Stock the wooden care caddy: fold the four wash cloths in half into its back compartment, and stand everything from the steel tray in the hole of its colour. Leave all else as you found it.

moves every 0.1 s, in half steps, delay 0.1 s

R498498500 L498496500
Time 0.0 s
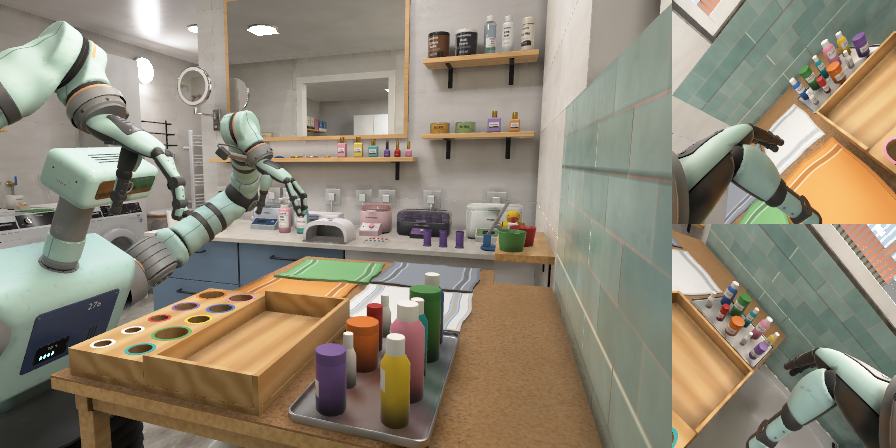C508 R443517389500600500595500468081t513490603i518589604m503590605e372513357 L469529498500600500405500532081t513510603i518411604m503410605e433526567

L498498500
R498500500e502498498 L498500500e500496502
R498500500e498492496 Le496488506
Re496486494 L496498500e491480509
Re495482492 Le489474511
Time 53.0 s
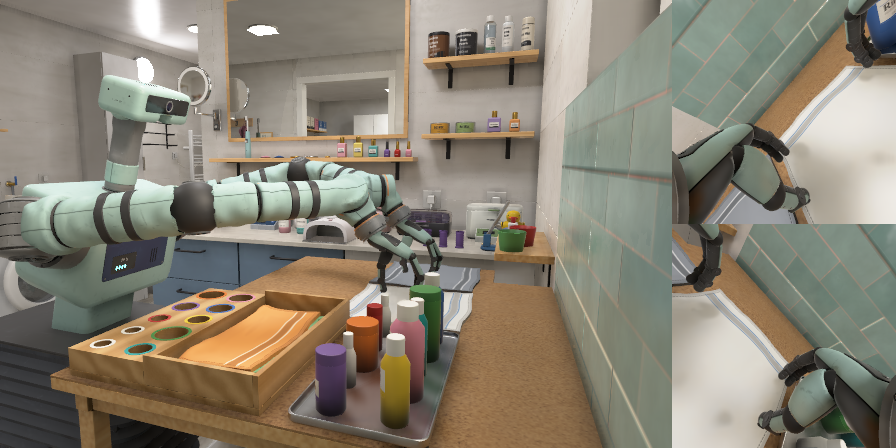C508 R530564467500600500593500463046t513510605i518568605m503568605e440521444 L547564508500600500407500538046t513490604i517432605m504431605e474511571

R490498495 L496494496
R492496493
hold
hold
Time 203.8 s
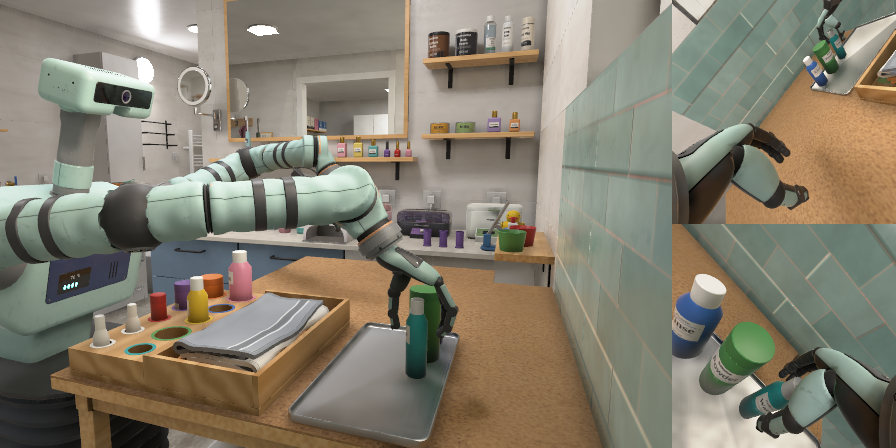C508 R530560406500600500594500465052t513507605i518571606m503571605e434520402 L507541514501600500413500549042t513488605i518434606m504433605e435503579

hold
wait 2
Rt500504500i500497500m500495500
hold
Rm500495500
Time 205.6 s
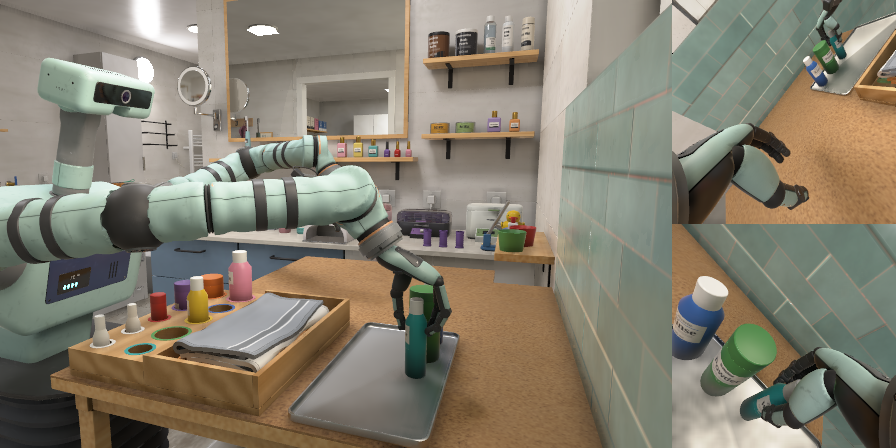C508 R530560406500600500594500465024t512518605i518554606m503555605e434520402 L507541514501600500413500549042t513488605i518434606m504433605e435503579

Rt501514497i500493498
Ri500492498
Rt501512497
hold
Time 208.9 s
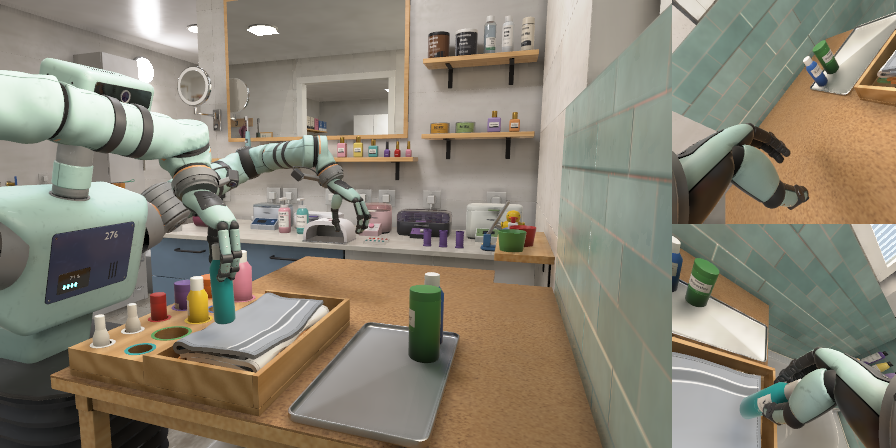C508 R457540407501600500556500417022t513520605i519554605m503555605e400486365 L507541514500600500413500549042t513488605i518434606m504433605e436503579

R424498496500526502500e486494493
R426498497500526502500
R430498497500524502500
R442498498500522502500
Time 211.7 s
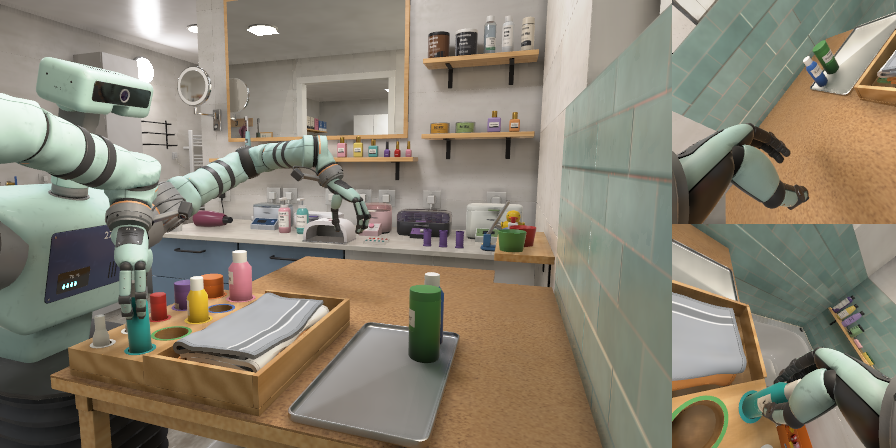C508 R431554406498600502527503404022t513520605i519554605m503555605e400491361 L507541514501600501413500549042t513488605i518434606m504433605e435502579

R496512500
R496510498
R498508498
R498506500
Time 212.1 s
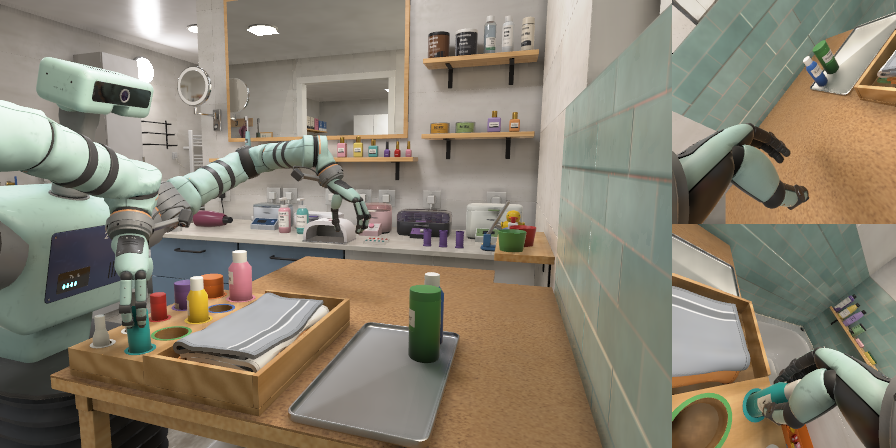C508 R431557406498600502527503404022t513520605i519554605m503555605e402492361 L507541514501600501413500549042t513488605i518434606m504433605e435502579

R496504500
R496502500
Rm500493497
R498498498
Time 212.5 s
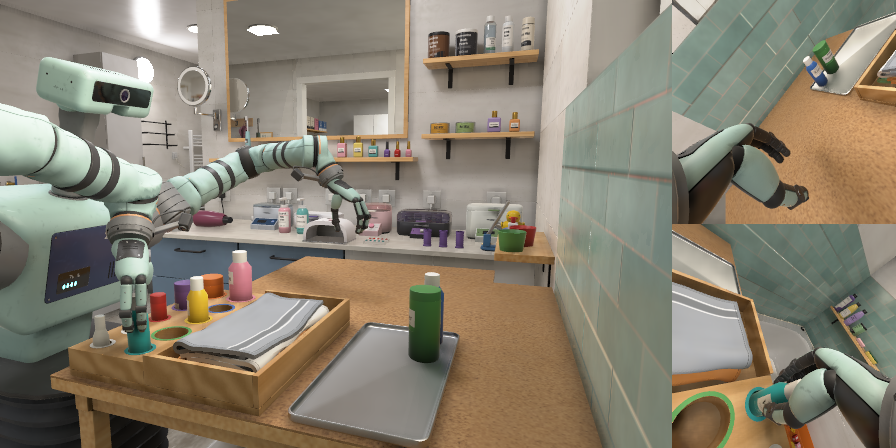C508 R431558406498600502527503404022t513520605i519554605m503555605e402493361 L507541514501600501413500549042t513488605i518434606m504433605e435502579

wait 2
Rt501513497i499493498m501495498
Rt500505499i500498499m500498499
Rt500499500i500501500m500501500
Rt500499500i500501500m500501500
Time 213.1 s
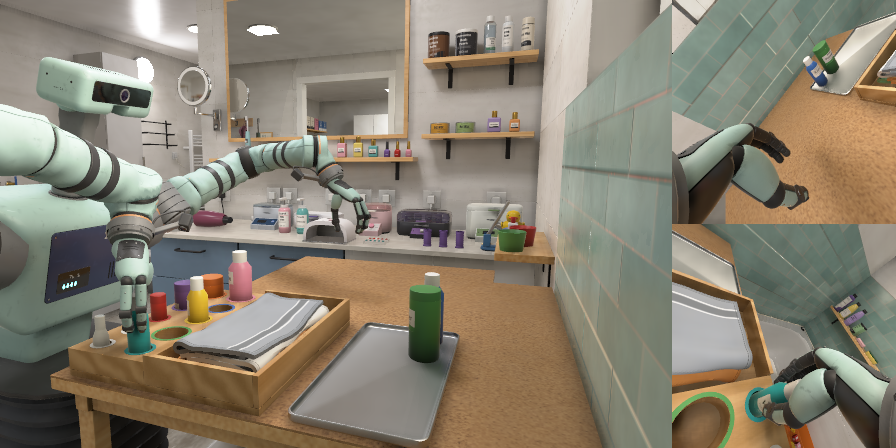C508 R431558406498600502527503404024t513519605i519555605m503555605e402493361 L507541514501600501413500549042t513488605i518434606m504433605e435502579

Rt500498500i500502500m500502500
Rt500498500i500502500m500502500
Rt500495500i500507500m500506500
Rt500491500i500512500m500511500
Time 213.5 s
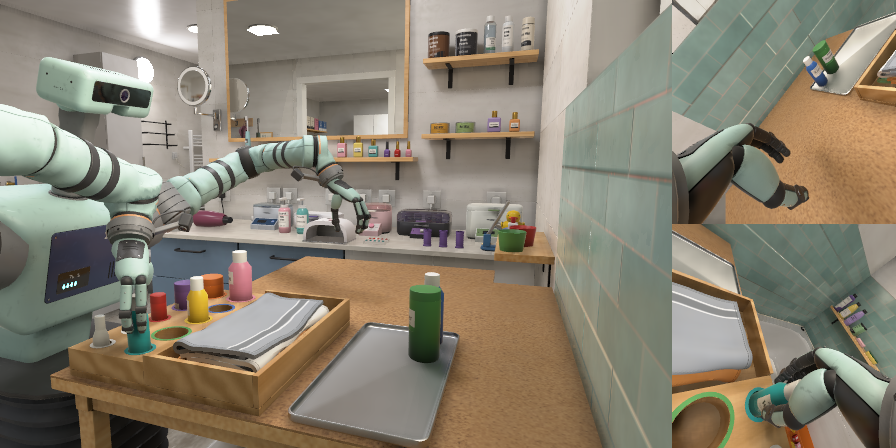C508 R431558406498600502527503404029t513516605i519557605m503558605e402493361 L507541514501600501413500549042t513488605i518434606m504433605e435502579

Ri499512500m500511500
Rt500496500
hold
Ri500501500
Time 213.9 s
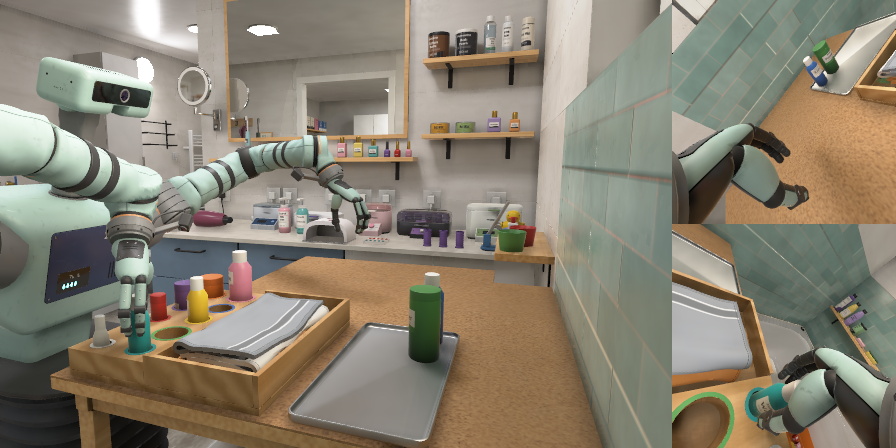C508 R431558406498600502527503404048t513509605i518570605m503569605e402493361 L507541514501600501413500549042t513488605i518434606m504433605e435502579

hold
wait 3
R498488500 L501498492t500505500i500495500m500495500
R498478500 L505500484t500509500i500491500m500491500
R496468500 L510502479498498500500
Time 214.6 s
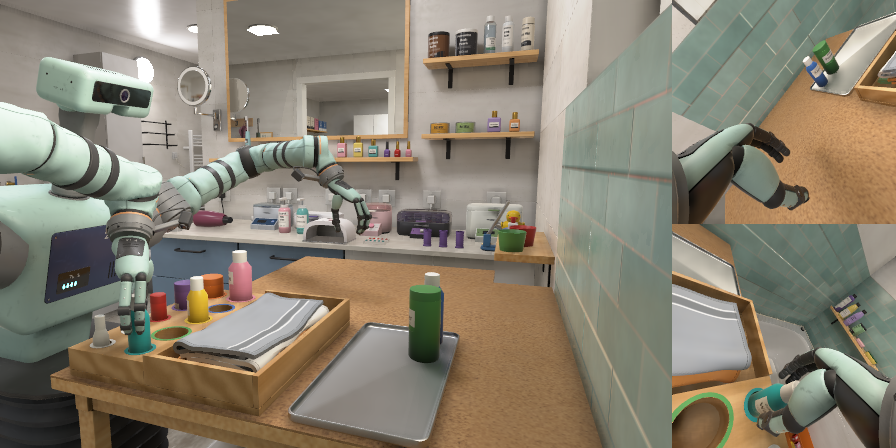C508 R431556406498600502527503404048t513509605i518570605m503570605e401492361 L507541512500600500413500549049t512491605i518429606m504429605e437502578

R496462498 L514502473
R498456498 L516504467
R498452498 L519504465500498500500
R498454494 L519504463
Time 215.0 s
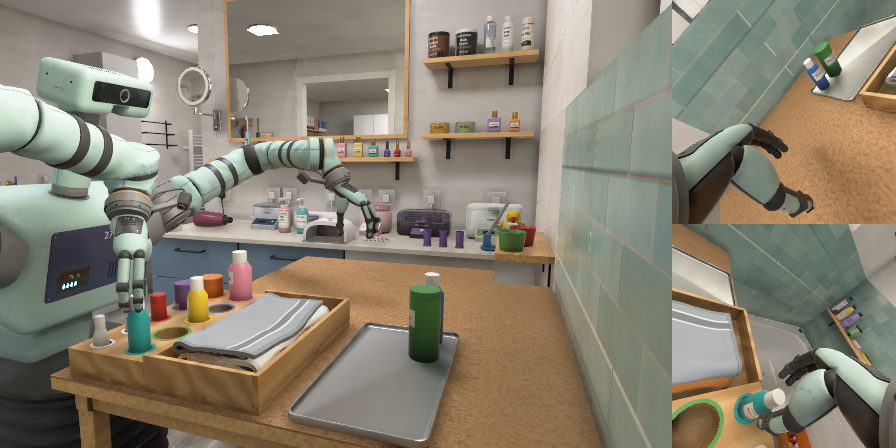C508 R431547406498600502527503404048t513509605i518570605m503570605e396486362 L512543505500600500412500547059t512496605i518425606m504424605e442499572

R501460488500498500500t500497500i500503500m501503501 L519504461
R504470476500492500500t500491500i500509500m501509501 L521506459500498500500
R507480462498486500500t500486500i500514500m500514500 L525506458
R512486449498480498500t500483499i500516499m500517500 L528506450500498498500
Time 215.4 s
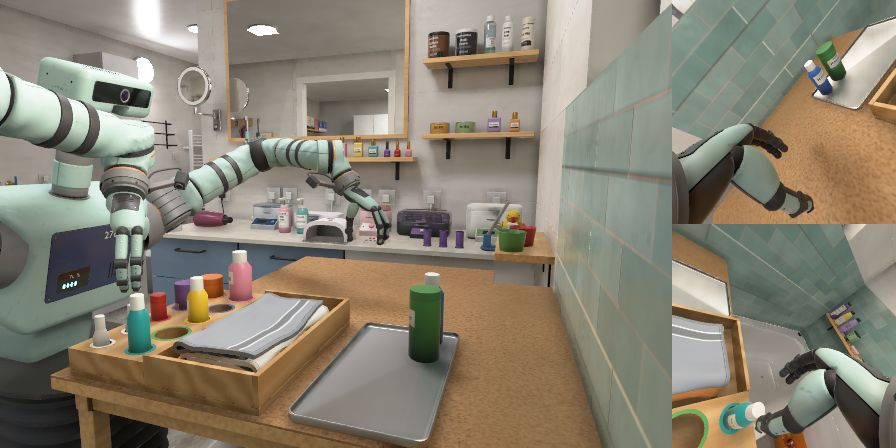C508 R432540401498600502533502406064t513501605i518578606m504577606e389484359 L517545497499600500411499546059t512497605i518425606m504424605e449497564

R514486439500478498500 L532508440e539490439
R515486431500478498500 L537510436498496498500e539490431
R515486429498476498500 L537510436
R517486431498476498500 L537510436500498498500
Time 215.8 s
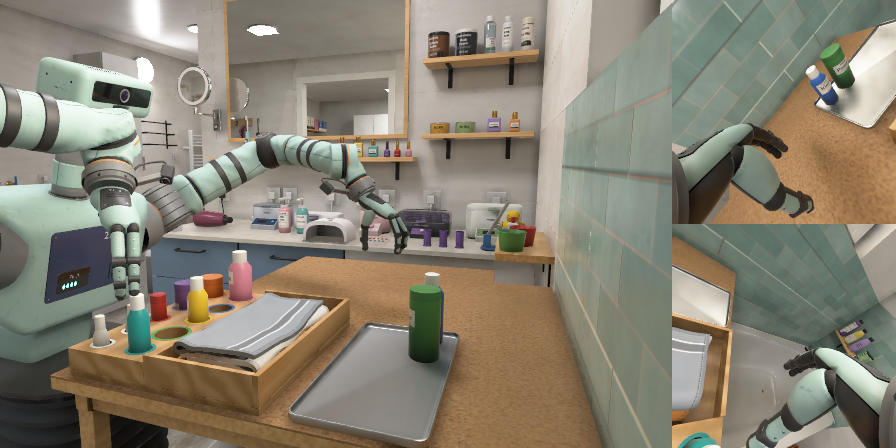C508 R436538386499600502549502413081t513490603i518589604m504589606e376489350 L526548483499600500410499544059t512497605i518425606m504424605e457495550

R517488433498476498500 L537510438500496498500
R514488439498476498500 L536512440
R512488445498478498500 L534510444
R510490451498482498500 L530510450500498498500
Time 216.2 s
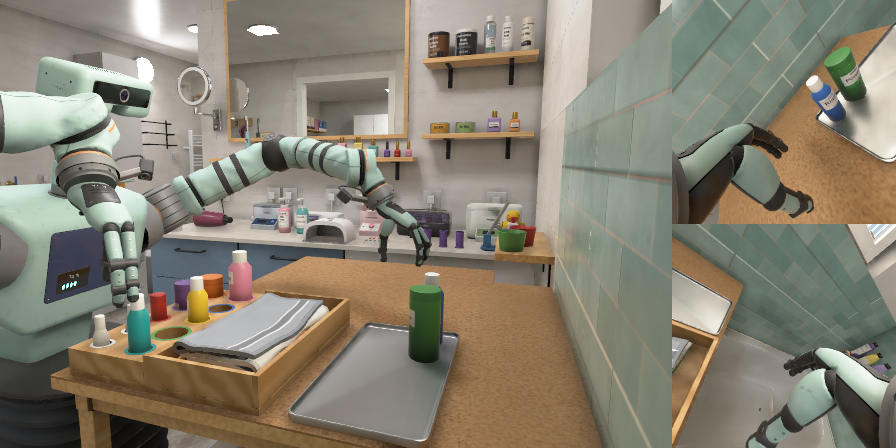C508 R440536372499600501564501423081t513489603i518589604m504590606e365495344 L534551470499600500410499543059t512497605i518425606m504424605e463498535

R507492456498486498500 L527512454
R507494462498486498500 L527512454498498498500
R505494464500486500500 L529514454498498498500
R504494468500488500500 L529514456
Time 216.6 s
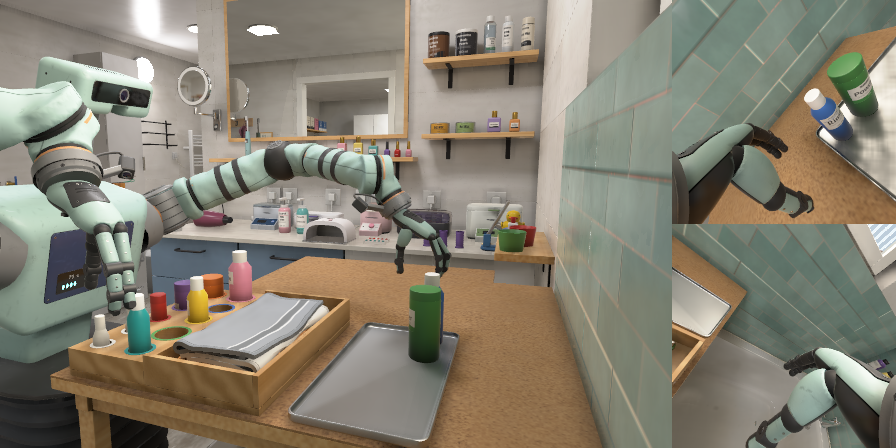C508 R442535363499600500572501431081t513489603i518589604m504590606e360499342 L541555459499600500409499541059t512497605i518425606m504424605e467503521

R504496472500488498500 L525514460
R502496478500488498500 L517510465500498498500
R499496486498492500500 L508506469
R499494490498496500500 L498502472
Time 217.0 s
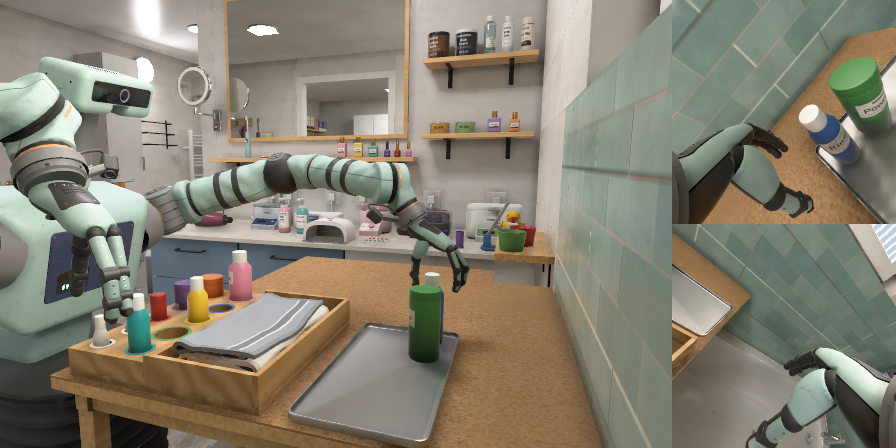C508 R443535357500600500578500437081t513489603i518589604m504590606e356501341 L545558450499600500409499541059t512497605i518425606m504424605e469510510

R501496492500498500500 L494500475
R501496492500498500500 L490498475
R499496492500498500500 L486498475
R498496494500498500500 L486498475
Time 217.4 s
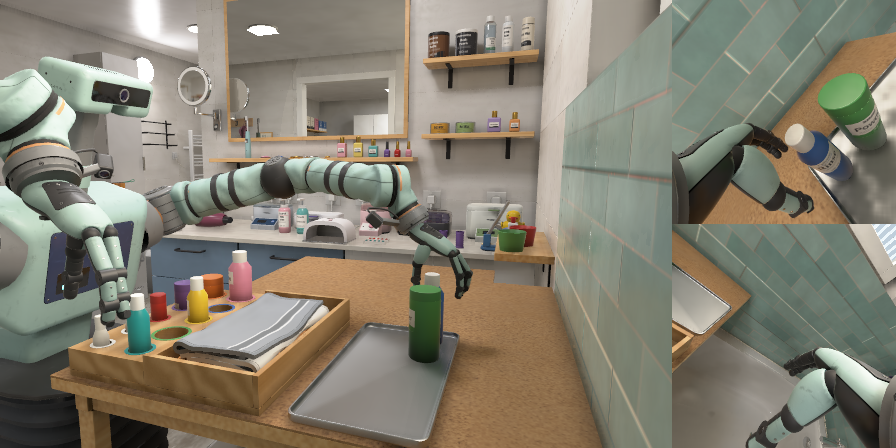C508 R443535355499600500579501438081t513489603i518589604m504590606e355502341 L544558443500600500409500541059t512497605i518425606m504424605e468511504

R498496496 L486498477e492502473
R498496496500498498500 L486498477
R498496496 L485498479
R500496498498498500500 L487498483
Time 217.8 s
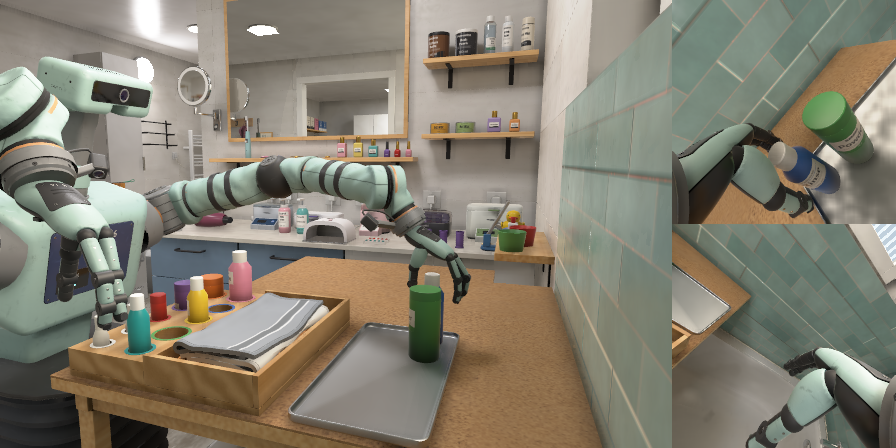C508 R443535353500600501580500439081t513489603i518589604m504590606e354502341 L541558438500600500409500541059t512497605i518425606m504424605e467511500

R500496500 L491496489
hold
L496498502
hold
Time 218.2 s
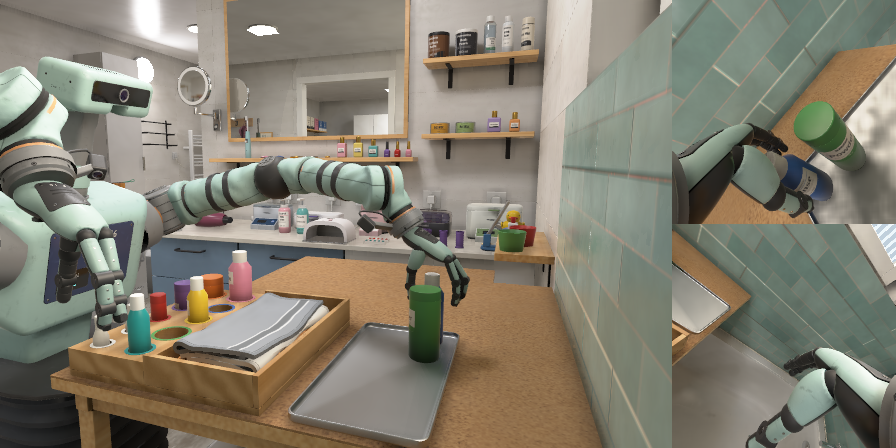C508 R443535353500600500580500440081t513489603i518589604m504590606e355502341 L541558436500600500409500541059t512497605i518425606m504424605e466511498

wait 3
L498496506
R500496506 L497496508
L495498508
hold
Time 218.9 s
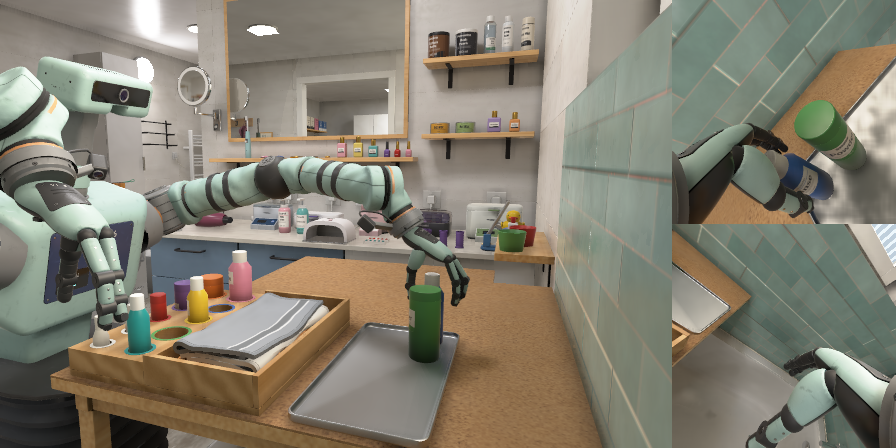C508 R444535353500600500580500440081t513489603i518589604m504590606e355502341 L541559436500600500409500541059t512497605i518425606m504424605e467510499

hold
Li500499500m500501500
Lt500496500i500502500m500505500
hold
R498496504 Lm500505500
Lt500496500i500503500m500505500
